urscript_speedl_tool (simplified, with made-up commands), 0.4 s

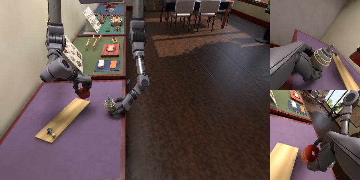R -288 560 786, 0 100 0, 64 0 77, 37, tips 14 10 124, 23 80 125, 5 45 63, -12 43 56, -28 40 51. L -146 666 765, -92 37 -6, -7 0 100, 54, tips 15 -14 124, 24 -83 125, 5 -83 125, -12 -43 56, -28 -40 51. Base. Camera 706, 0 58 82, 100 1 0

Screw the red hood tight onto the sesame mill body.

right: speedl(in_tool([-0.188, 0.110, -0.066, 0.00, 0.01, -0.23]), a=5)
right: rq_move(195)
right: set_thumb([0.000, 0.000, 0.000])
right: set_index([0.000, 0.000, 0.000])
right: set_middle([0.000, 0.000, 0.000])
right: set_ring([0.000, 0.000, 0.000])
right: set_little([0.000, 0.000, 0.000])
left: speedl(in_tool([0.000, 0.000, 0.000, 0.00, 0.00, 0.00]), a=5)
left: rq_move(149)
left: set_thumb([0.000, 0.000, 0.000])
left: set_index([0.000, 0.000, 0.000])
left: set_middle([0.000, 0.000, 0.000])
left: set_ring([0.000, 0.000, 0.000])
left: set_little([0.000, 0.000, 0.000])
set_base([0.000, 0.000, 0.000])
